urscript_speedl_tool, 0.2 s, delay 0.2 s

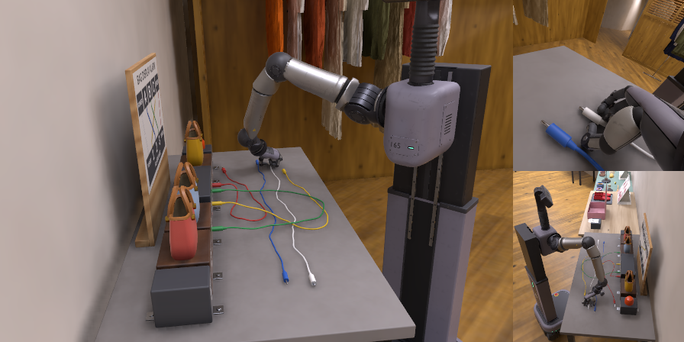R 30 564 1578, -9 87 48, 98 0 18, 12, tips 15 22 91, 14 57 91, 6 36 62, -8 34 55. Base. Camera 562, -1 35 94, 100 4 0

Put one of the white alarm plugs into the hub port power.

speedl(in_tool([0.000, 0.000, 0.000, 0.00, 0.00, 0.00]), a=5)
rq_move(242)
set_thumb([0.000, 0.000, 0.000])
set_index([0.006, -0.015, 0.000])
set_middle([0.000, 0.000, 0.000])
set_ring([0.000, 0.000, 0.000])
set_base([0.000, 0.000, 0.00])
